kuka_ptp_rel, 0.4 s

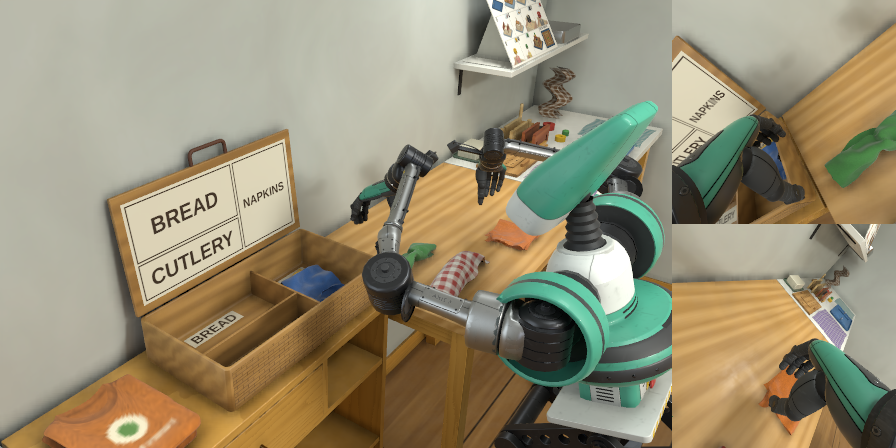R joints 120 79 -88 116 61 -110 96, 493 -422 943, 2 0 -100, 36 -93 0, 42, tips 15 18 124, 21 75 125, 4 75 125, -12 76 122, -28 78 109. L joints 104 9 -65 84 50 -99 60, 600 -56 979, 0 0 -100, -100 5 0, 80, tips 15 1 124, 21 -94 125, 4 -94 125, -12 -95 122, -27 -94 107. Torso joints 134. Base. Camera -155 1133 1712, 53 -71 -46, -80 -60 0

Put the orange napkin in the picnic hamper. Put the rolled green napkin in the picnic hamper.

R: PTP_REL {A1 -2.28, A2 10.25, A3 -1.48, A4 -0.65, A5 -2.22, A6 3.64, A7 -0.39}
L: PTP_REL {A1 2.24, A2 -10.96, A3 -6.54, A4 -10.51, A5 -0.71, A6 4.19, A7 6.03}
